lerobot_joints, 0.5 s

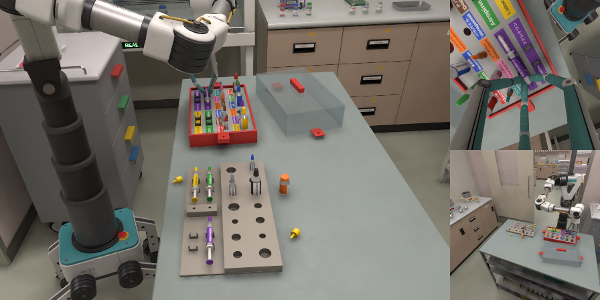R joints 66 28 -76 94 -111 94 138, 483 -26 53, -1 0 -100, -24 97 1, 9, tips 0 -8 200, 15 9 200, -7 2 200. Torso joints 462. Base. Camera 151 -1183 629, 26 78 -57, 94 -34 -4
{"j1.pos": 66.1, "j2.pos": 27.9, "j3.pos": -75.5, "j4.pos": 93.5, "j5.pos": -110.8, "j6.pos": 93.9, "j7.pos": 138.3, "grip.pos": 5, "thumb_x.pos": 0.0, "thumb_y.pos": -8.3, "thumb_z.pos": 200.3, "index_x.pos": 14.8, "index_y.pos": 8.8, "index_z.pos": 199.9, "middle_x.pos": -6.6, "middle_y.pos": 2.3, "middle_z.pos": 199.5, "t1.pos": 461.9, "forward.pos": 0.0, "left.pos": 0.0, "turn_left.pos": 0.0}

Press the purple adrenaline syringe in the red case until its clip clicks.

{"j1.pos": 66.6, "j2.pos": 27.8, "j3.pos": -75.2, "j4.pos": 93.8, "j5.pos": -110.2, "j6.pos": 94.5, "j7.pos": 138.5, "grip.pos": 14, "thumb_x.pos": 0.0, "thumb_y.pos": -19.8, "thumb_z.pos": 199.9, "index_x.pos": 16.8, "index_y.pos": 9.9, "index_z.pos": 199.7, "middle_x.pos": -16.8, "middle_y.pos": 9.3, "middle_z.pos": 199.9, "t1.pos": 462.0, "forward.pos": -0.1, "left.pos": 0.0, "turn_left.pos": 0.0}
